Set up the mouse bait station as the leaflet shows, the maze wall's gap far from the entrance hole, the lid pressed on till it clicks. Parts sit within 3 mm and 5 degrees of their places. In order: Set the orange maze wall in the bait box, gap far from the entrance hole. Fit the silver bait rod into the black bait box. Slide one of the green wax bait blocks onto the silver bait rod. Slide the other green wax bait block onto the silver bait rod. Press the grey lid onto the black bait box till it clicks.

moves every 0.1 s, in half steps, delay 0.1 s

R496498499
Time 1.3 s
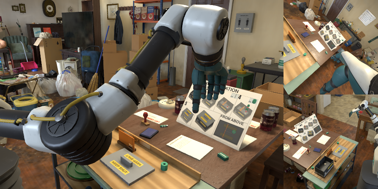C519 R547549389500600500545500589096t515488623i521606624m504606625r487607622l472604602e478545337

B502504504
B507515515
B514529530
B520542543
B523550551
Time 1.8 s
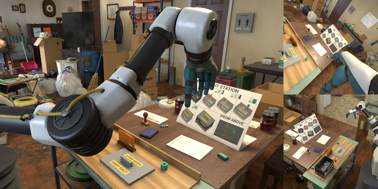C519 R542549405499600501540500592096t515488623i521606624m504606625r487607622l472604602e476545347

B524553553
B523550551
B519542544
B513530531
B507515517
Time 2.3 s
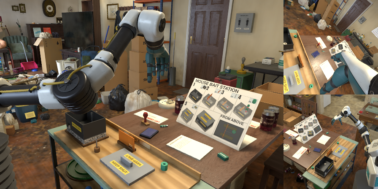C519 R515549460500600499523501597096t515488623i521606624m504606625r487607622l472604602e462545390

hold
hold
hold
hold
hold
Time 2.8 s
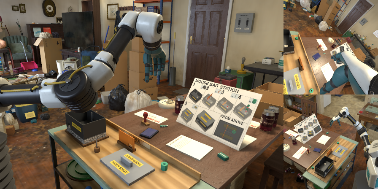C519 R514550463499600500521500598096t515488623i521606624m504606625r487607622l472604602e460545396

hold
hold
hold
R497496497
R495482497e498478490
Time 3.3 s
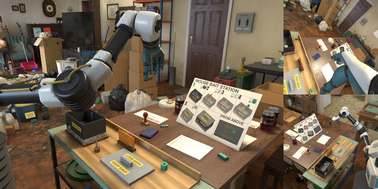C519 R513549463500600500521500598096t515488623i521606624m504606625r487607622l472604602e460545396

R493464496e493446479
R495446495e486408468
R495440497502500500500e482386469
R498438499e481384480
R498446500e487410491
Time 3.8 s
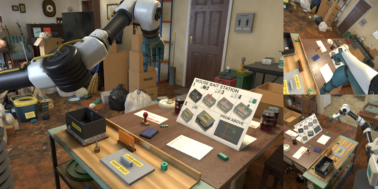C519 R513538462500600500521500598096t515488623i521606624m504606625r487607622l472604602e457528391

R499452502e493426496
R499458502500500500500e495440497
R499470502e501462498
hold
hold
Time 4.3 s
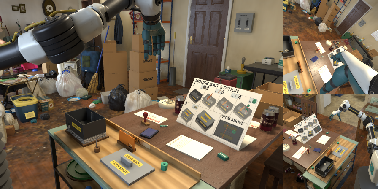C519 R513528463500600500521500598096t515488623i521606624m504606625r487607622l472604602e455509389

hold
hold
hold
hold
hold
Ri501500500r500492501l500499501
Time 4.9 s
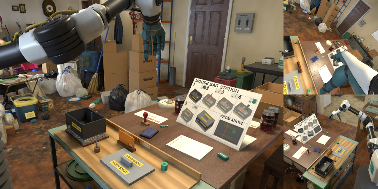C519 R513529463500600500521500598096t515488623i521606624m504606625r487607622l472604602e455509389

Ri502500500m501500500r500462496l502480507
Rm502500500r502437471l505448499
Ri502500500m502500500r502445450l507437472
Rr502471450l505457453
Rr501494474l502484460
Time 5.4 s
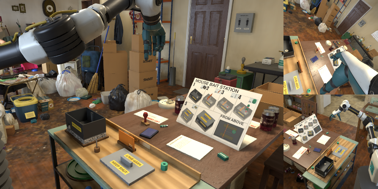C519 R513529463500600500521500598096t515488623i523605624m506606625r489541585l478544591e455509389

Rl500499483
Rr501500498l501500497
R496500501498500500500l501500498
R497512505496504501500
R501534512492508500500r500500498
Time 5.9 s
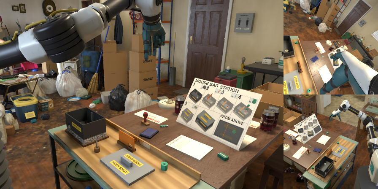C519 R514529463499600499521501598096t515488623i524605624m506606625r490540568l479538562e455508389

R503564522490514502500l500500498
R507590529486518501500
R505612536484522502500
R501626539484526500500
R493636539487526497500l500501500
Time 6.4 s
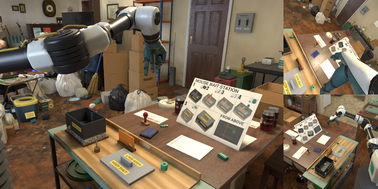C519 R515550470497599489535512593096t515488623i524605624m506606625r490540567l479538560e458517393

R485640539488526495500
R478636536492524494500
R471626532496522493500
R466612529501520494500
R464594523502516493500
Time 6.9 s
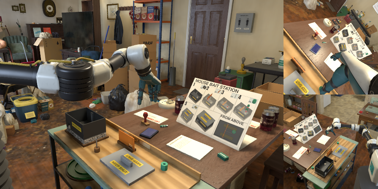C519 R510587479498598482556516581096t515488623i524605624m506606625r490540567l479539560e459541397

R467574518505512495500
R474552510505510497500
R481532507
R488512503
hold
